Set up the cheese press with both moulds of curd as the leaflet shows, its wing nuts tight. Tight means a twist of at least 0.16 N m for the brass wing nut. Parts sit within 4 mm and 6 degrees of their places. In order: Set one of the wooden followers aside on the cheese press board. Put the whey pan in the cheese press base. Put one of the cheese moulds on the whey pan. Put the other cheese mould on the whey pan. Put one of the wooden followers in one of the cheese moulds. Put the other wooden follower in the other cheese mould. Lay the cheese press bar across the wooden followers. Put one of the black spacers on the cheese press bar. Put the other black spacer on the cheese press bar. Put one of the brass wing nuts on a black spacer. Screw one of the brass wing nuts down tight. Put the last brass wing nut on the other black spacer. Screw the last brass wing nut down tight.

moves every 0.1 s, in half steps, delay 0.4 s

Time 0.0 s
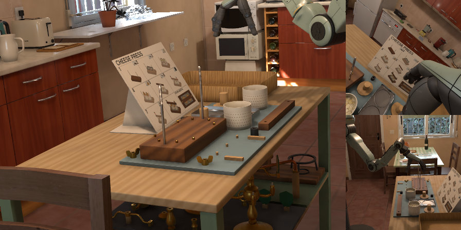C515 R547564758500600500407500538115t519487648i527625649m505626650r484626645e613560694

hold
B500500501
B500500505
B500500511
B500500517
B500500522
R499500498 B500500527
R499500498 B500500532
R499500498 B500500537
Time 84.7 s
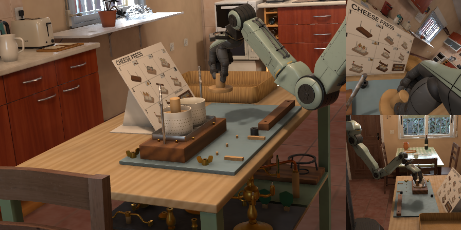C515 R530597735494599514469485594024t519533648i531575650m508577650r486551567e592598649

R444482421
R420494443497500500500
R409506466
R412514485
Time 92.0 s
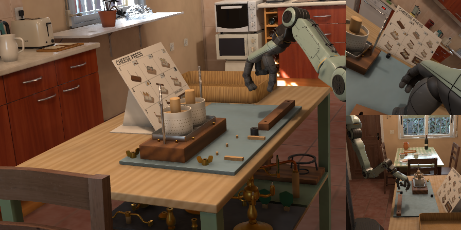C515 R566611734499600501420499560048t519523649i531590650m508589650r487548579e617592646

R507530505
R501508502
hold
hold
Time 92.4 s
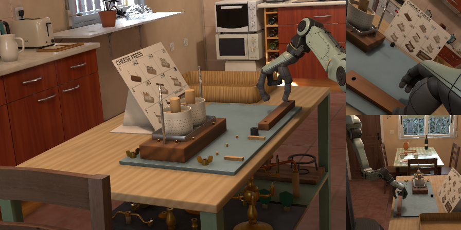C515 R579623745500600499411500546048t519523649i531590650m508589650r487548579e622588654

R500518500
R499536498
R499542498501500502500
R500536500
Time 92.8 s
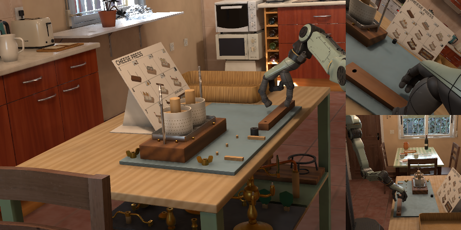C515 R580627746500600500411500545048t519523649i531590650m508589650r487548579e623588654

R500522500
R500506500
hold
hold
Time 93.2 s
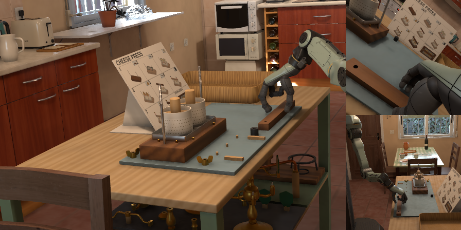C515 R580634746500600500411500545048t519523649i531590650m508589650r487548579e623589653

Rt500504500i500496500m500496500
Rt500505500i500495500m500494500
Rt500505500i500495500
Rt500504500i500495500m500494500
Rt500504500i500495500m500494500
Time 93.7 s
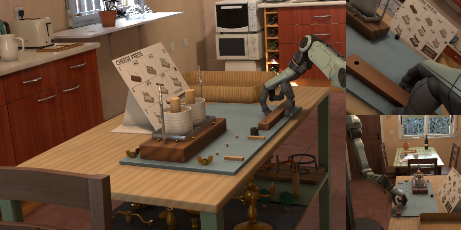C515 R580636746500600500411500545048t519523649i531590650m508589650r487548579e623589653

Rt500504500i500495500m500494500
Rt500499500i500498500m500500499
Rt501512497i499495498m500494497r500500499
Rt502525493i498490497m500489495r500500496
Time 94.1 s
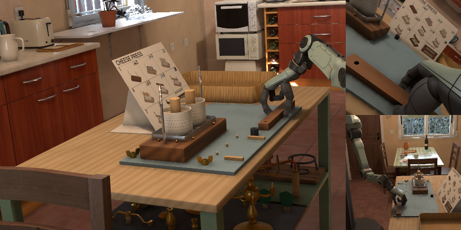C515 R580636746500600500411500545036t520528649i531584650m508583650r487548579e623589653

Rt503534489i498485496m499484494
Rt503532490i498485496m499484494r500500496
Rr500500497
Rr500500497
Rt503532489r500501497
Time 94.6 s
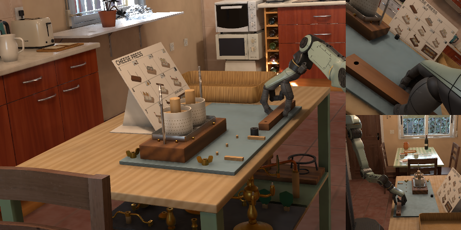C515 R580636746500600500411500545031t520530648i531580650m508580650r487548578e623589653

hold
R500490500r500501497
R500470500
R491452492i499484495r500501497
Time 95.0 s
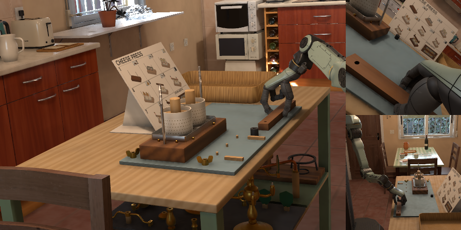C515 R580636746500600500411500545030t520531648i530580650m508580649r487549573e623589653

R476438479
R457436463
R438438451r500501499
R428440443
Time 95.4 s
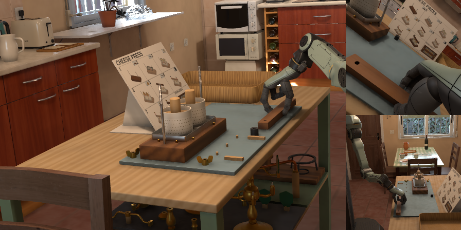C515 R580634746500600500411500545030t520531648i530580650m508580650r487550570e623589653

R426442440
R427442439
R426440440
R426440440
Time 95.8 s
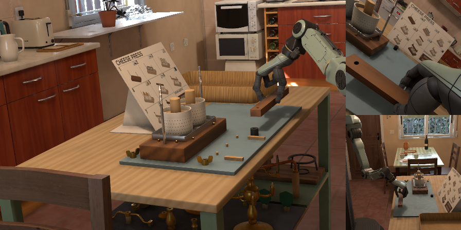C515 R571621739500600501411500545030t520531648i531580650m508580650r487551568e620590650

R424442441
R424444441
R424444441
R423444443
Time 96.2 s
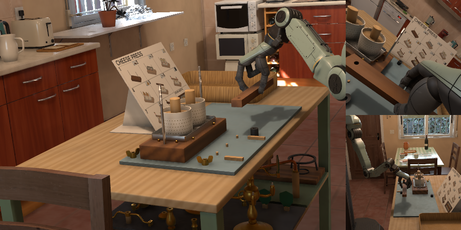C515 R555608725500600501411500545030t520531648i531580650m508580650r487551567e613591646

R424442444
R424444444
R421444447
R417448448
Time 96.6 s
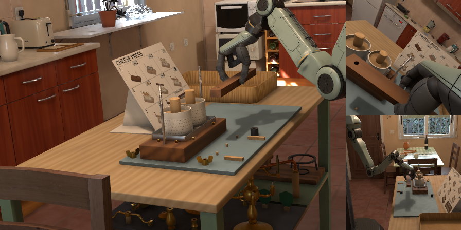C515 R538596712500600501411500545030t520531648i531580650m508580650r487551567e605590645

R413454449
R412462452
R418472458500498500500
R437490468
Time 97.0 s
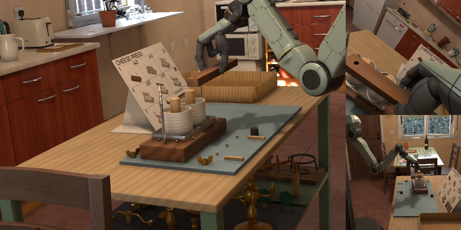C515 R521583700500600501411500545030t520531648i531580650m508580650r487551567e593585645

R463510482
R483518493
R496510498
hold
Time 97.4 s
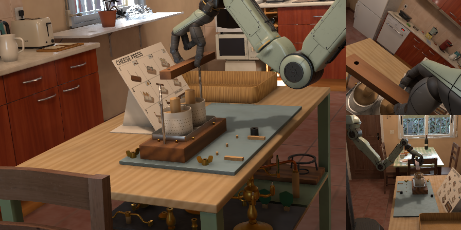C515 R502575690501600500411501545030t520531648i531580650m508580650r487551567e579578644

hold
R503504500500500503500
R503510500
R503512500
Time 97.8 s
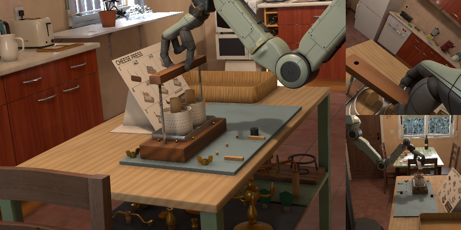C515 R496578687501600500411500545030t520531648i531580650m508580650r487551567e577578642

R502510499
R502506499
hold
R500498500
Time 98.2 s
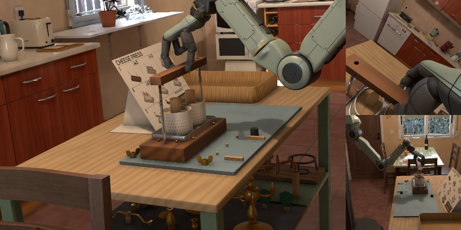C515 R496579687499600500411499545030t520531648i531580650m508580650r487551567e579579641

hold
R500502500
R500518500
R502536499
R502544499
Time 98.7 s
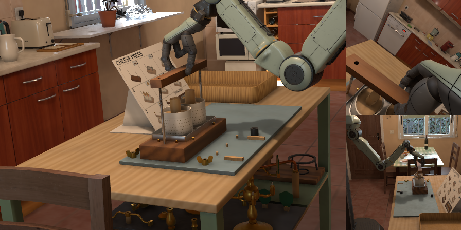C515 R497581687499600500411499545030t520531648i531580650m508580650r487551567e579580641

R500546500
R500542500
R500532500
R500516500
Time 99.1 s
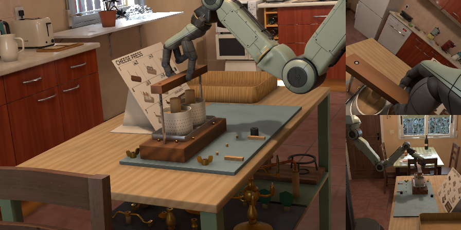C515 R497587687499600500411499545030t520531648i531580650m508580650r487551567e581582639

hold
hold
R500502500t502524493i498488497m500488496
Rt501508498i499496499m500496499
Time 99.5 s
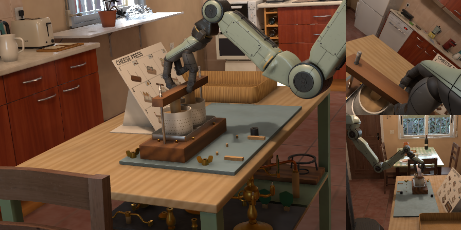C515 R496595687499600500411499545030t520531648i531580650m508580650r487551567e585585637

Rt500499500i500501500m499500500
Rm500501500
Ri500501500
R502502499t500500499m500501500
Rt500498500i500503500m500503500
Rt500497500
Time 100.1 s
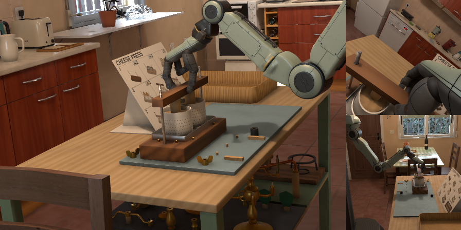C515 R496595687499600500411499545033t520529648i531581650m508581650r487551567e585585637

R499496498t500498500m500502499
R500476500r500498505
R503458500t500501500r500499506
R516454500500502500500r500499508
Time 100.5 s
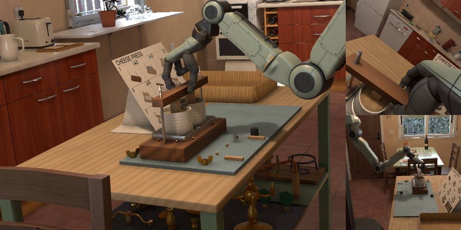C515 R497595687499600500411499545037t519528648i531584650m508584650r487551567e585585636

R536462498m500500501r500499507
R562476498499504498500r500499506
R585494500499506498500
R593520506499506498500
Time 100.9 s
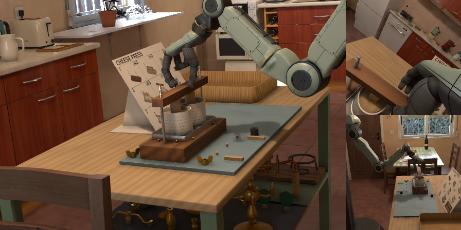C515 R497589687499600500411499545039t519527648i531585650m508585649r487550572e584584638

R588542513499506498500
R580558515500506497500
R573566519500506497500
R568570520500508500500
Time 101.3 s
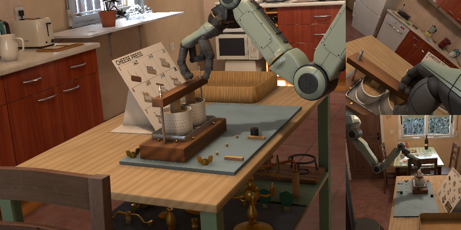C515 R512586687499600500412499548039t520527648i531585650m508585650r487549579e589586638

R568570520500508500500
R570570519500506497500
R570570519500506497500
R567570518500506500500
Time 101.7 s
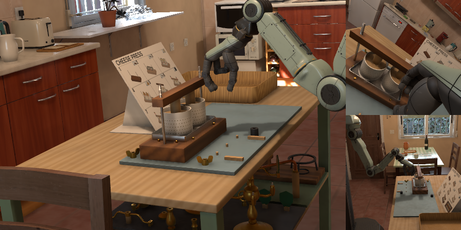C515 R529599691500600500415500552038t520527648i531585650m508585650r487549579e603594632

R561568515500506500500
R542562511
R521552506
R507530502
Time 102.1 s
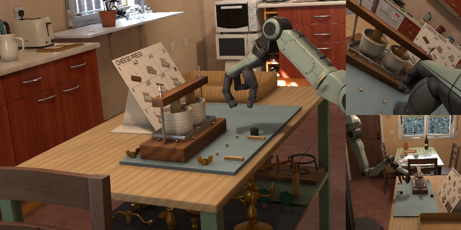C515 R545614695500600500417500556038t520527648i531585650m508585650r487549579e616599623

hold
hold
hold
hold
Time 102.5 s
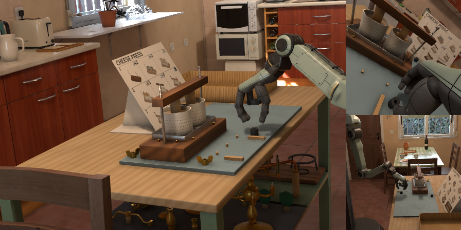C515 R553627697500600499419500558038t520527648i531585650m508585650r487549579e623601617

R500518500500502500500
R498536501
R499542498
R499536498501500502500
R500522500
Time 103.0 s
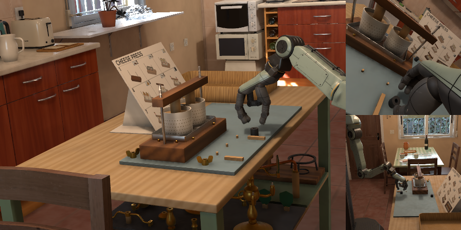C515 R553627697500600500419500558038t520527648i531585650m508585650r487549579e623601616

hold
hold
hold
Rt500502501i500496500m500496500
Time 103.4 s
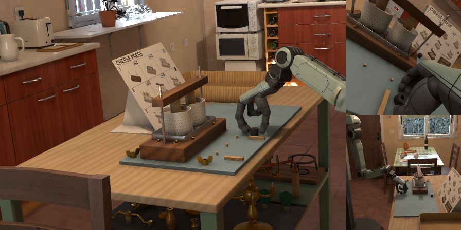C515 R552636697500600500419500559038t520527648i531585650m508585650r487549579e625601614

Rt500504501i500495500m500494500
Rt500504500i500495500m500494500
Rt500506500i500495500m500494500
Rt500505500i500495500m500494500
Rt500505500i500495500m500494500
Rt500505500i500495500m500494500
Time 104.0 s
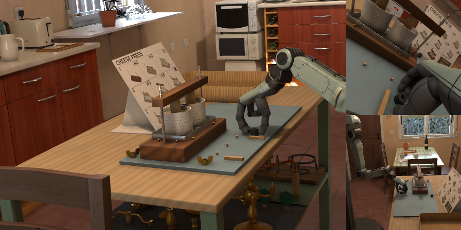C515 R552636697500600500419499559033t520529649i531582650m508582650r487549579e625601613

Rt500505500i500495500m500494500
Rt500502499i499499499m500498499
Rt500507498i499497499m500497498r500500499
Rt501513496i499495498m500495497r500500496
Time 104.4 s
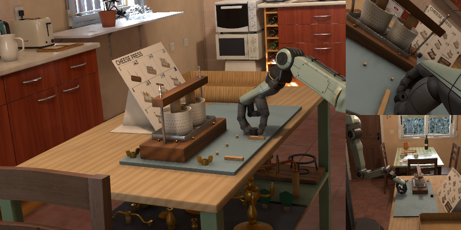C515 R552636697500600500419499559020t520535649i531575650m508574650r487549579e625601613

Rt501515496i499493498m500494497
Rr500500497
Rt501514496i499493498m500493497r500500497
Rr500500497
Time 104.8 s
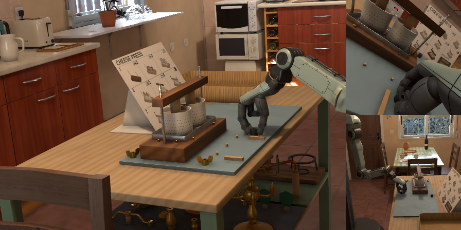C515 R552636697500600500419499559017t520536649i531574650m508572650r487549579e625601613

Rr500500497
Ri498493498m499493497r500501497
R500490500
R500474500r500501497
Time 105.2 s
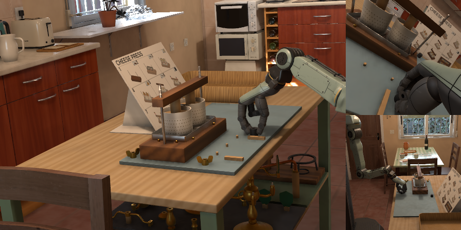C515 R552636697500600500419499559016t520538649i531573650m508571650r487549575e625601613

R492456494
R477440486
R456434475r500501498
R439436464
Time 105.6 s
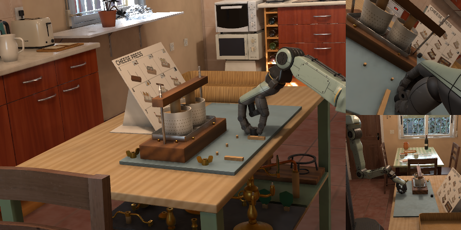C515 R552635697500600500419499559015t520538648i531573650m508571650r487550571e625601614

R429436456
R428438454
R429436456
R429436456498498501500
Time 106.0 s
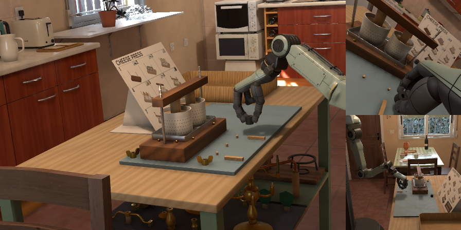C515 R547623694499600501419499559015t520538648i531573650m508571650r487551568e622600616

R429436456
R428438454
R428440454
R426440456500498503500
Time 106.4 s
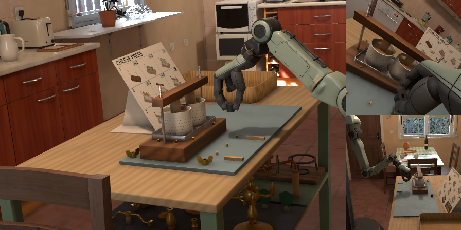C515 R532609684500600501419499559015t520538648i531573650m508571650r487551567e612598621

R425440457
R423442458
R420446458
R418448458498498501500
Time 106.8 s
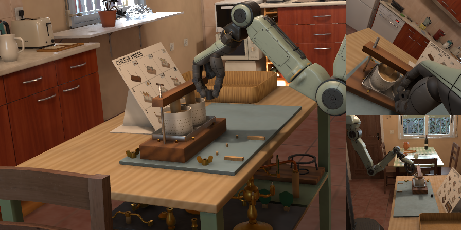C515 R516596674500600500419499559015t520538648i531573650m508571650r487551567e599594625

R422456460
R427464463
R445484471
R469506482
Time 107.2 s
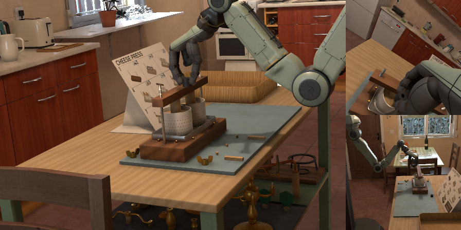C515 R498583665499600500418499558015t520538648i531573650m508571650r487551567e582587626

R486516493
R496512498
hold
hold
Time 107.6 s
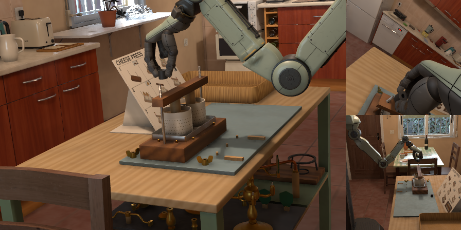C515 R483576657499600500418499557015t520538648i531573650m508571650r487551567e569579624

hold
R501508502500500503500
R503516500
R503524500
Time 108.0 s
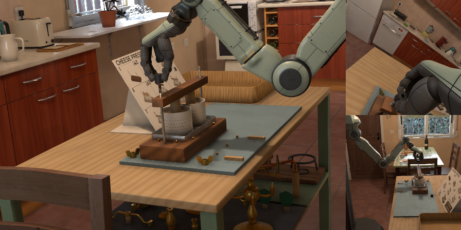C515 R481578656498600500418499557015t520538648i531573650m508571650r487551567e570579623

R500528500
R500528500
R500528500
R501528502
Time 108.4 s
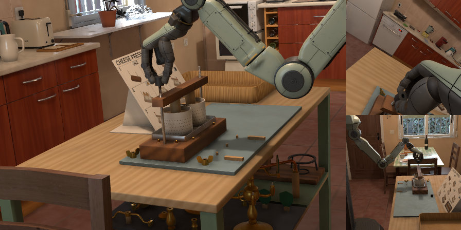C515 R481580656497600500418498557015t520538648i531573650m508571650r487551567e571580623

R501522502
R500512500
hold
hold
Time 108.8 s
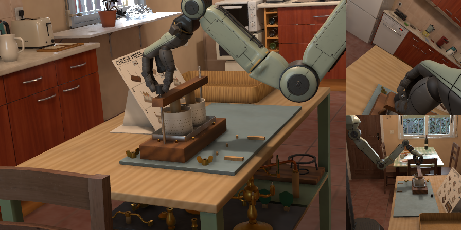C515 R481587656497600500418498557015t520538648i531573650m508571650r487551567e574583622

Rt500510497i499494498m500495498
Rt500503499i500498499m500498499
Rt500499500i500501500m500501500
hold
Ri500501500m500501500
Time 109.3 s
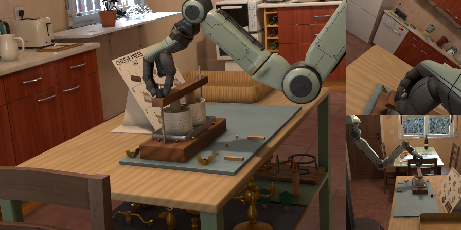C515 R481589656497600500418497557015t520538648i531573650m508571650r487551567e576584622

Rt500499500i500501500m500501500
Rt500497500i500503500m500503500
Rt500493500i499507500m500510500r500499504
Rt500491500i500510500m500512500r500497507
Rt500494500i500507500m500508500r500497508
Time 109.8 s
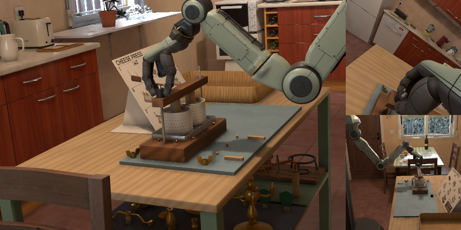C515 R481589656497600500418498557019t520536649i531575650m508573650r487551567e576584622

Rt500498500i500503500r500499507
Rr500500505
R500496500
R500476500r500500502
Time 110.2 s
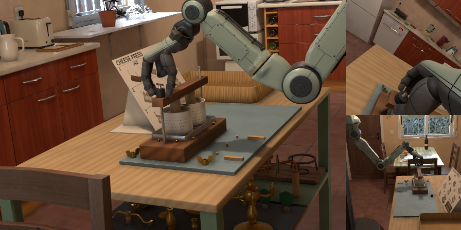C515 R481589656497600500418498557036t519528649i531584650m508584650r487549572e576584622

R501456504
R503460524500496500500
R504478553500492500500
R505496581503488500500
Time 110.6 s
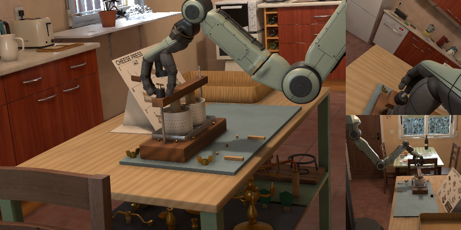C515 R481588656497600500418498557038t519527649i531585650m508585650r487548579e576584622

R504506601503486500500
R502514608504486502500
R498518606507486502500
R498524603508484503500
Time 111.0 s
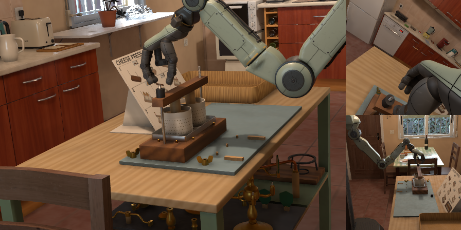C515 R482581664497600500416497554038t519527649i531585650m508585650r487548579e573581626

R499530602510484505500
R506538601512486505500
R512546599512486505500
R515550596510486505500
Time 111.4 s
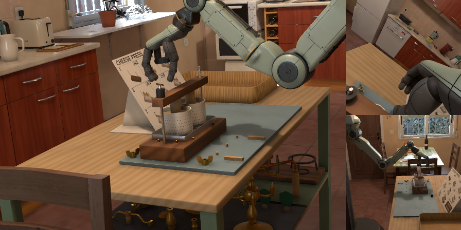C515 R482585687496600504410495544038t519528649i531585650m508585650r487548579e574577638

R517550595510486505500
R518552593511486506500
R520554592511486506500
R526556589508484506500
